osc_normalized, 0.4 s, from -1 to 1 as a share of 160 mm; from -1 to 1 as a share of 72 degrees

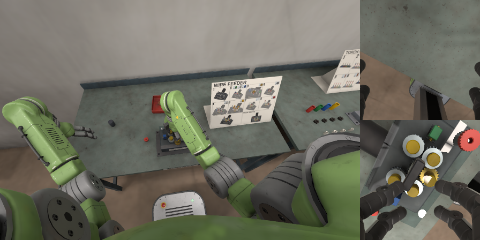R 438 -29 160, 0 0 -100, -85 -53 0, 36, tips 18 -26 146, 18 26 146, -18 26 147, -18 -26 146. L 419 424 216, 0 0 -100, 49 -87 0, 126, tips 18 74 147, 18 -74 147, -18 -74 147, -18 74 147. Base. Head -8 58. Camera 101 -8 825, 52 -8 -85, -14 -99 0

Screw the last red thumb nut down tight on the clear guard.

[0.059, 0.260, -0.020, 0.003, 0.000, 0.200, 0.44, 0.000, 0.000, 0.000, 0.000, 0.000, 0.000, 0.000, 0.000, 0.000, 0.000, 0.000, 0.000, 0.001, 0.002, -0.001, 0.000, 0.000, 0.000, -1.00, 0.000, 0.000, 0.000, 0.000, 0.000, 0.000, 0.000, 0.000, 0.000, 0.000, 0.000, 0.000, 0.000, 0.000, 0.000, 0.000, 0.000]
